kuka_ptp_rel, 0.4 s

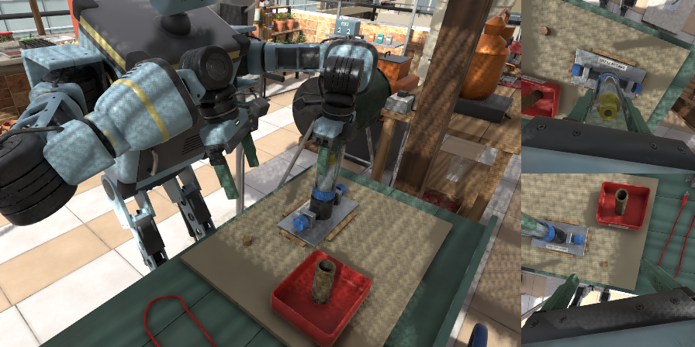R joints 113 39 -68 126 -96 99 61, 432 -121 211, 30 13 -94, 39 -92 0, 110. L joints 121 27 -87 97 -83 96 -106, 496 101 169, 0 0 -100, -8 100 0, 53. Torso joints 431. Base. Camera 806 -527 566, -53 65 -53, 76 65 4

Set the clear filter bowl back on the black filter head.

R: PTP_REL {A1 0.06, A2 -0.03, A3 0.03, A4 -0.02, A5 0.04, A6 0.04, A7 0.01}
L: PTP_REL {A1 -0.58, A2 -0.07, A3 0.79, A4 -0.01, A5 -0.50, A6 0.63, A7 -45.54}
L: GRIP(43.4)
